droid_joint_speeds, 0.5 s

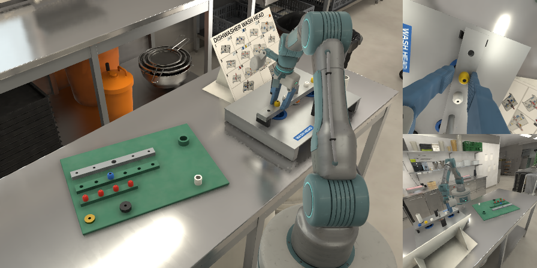R joints 24 43 85 7 47 42, 633 -245 126, 12 5 -99, 93 33 13, 33. Torso joints 278. Base. Camera -420 552 1041, 70 -32 -64, -42 -91 1

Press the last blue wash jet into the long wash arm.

[-0.04, -0.10, 0.00, -0.02, 0.10, 0.06, 0.63, 0.000, 0.000, 0.000, 0.000]
